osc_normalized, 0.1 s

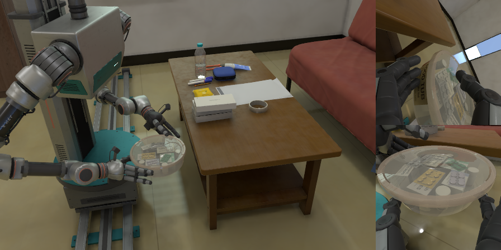R 289 -181 370, 65 70 -31, 75 -66 8, 126, tips 0 -76 145, 23 103 129, 0 75 146, -23 101 131. L 367 -18 411, 76 -58 -28, -19 -62 76, 61, tips 0 40 145, 23 -38 147, 0 -38 147, -23 -40 147. Base. Camera 763 -1158 1226, -22 81 -54, 97 24 -5

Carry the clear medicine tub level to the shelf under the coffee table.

[0.000, 0.001, -0.057, 0.000, 0.000, 0.000, -0.89, 0.000, 0.000, 0.000, 0.000, 0.000, 0.000, 0.000, 0.000, 0.000, 0.000, 0.000, 0.000, 0.000, 0.000, -0.055, 0.000, 0.000, 0.000, 0.03, 0.000, 0.000, 0.000, 0.000, 0.000, 0.000, 0.000, 0.000, 0.000, 0.000, 0.009, -0.004, 0.000, 0.000, 0.000]
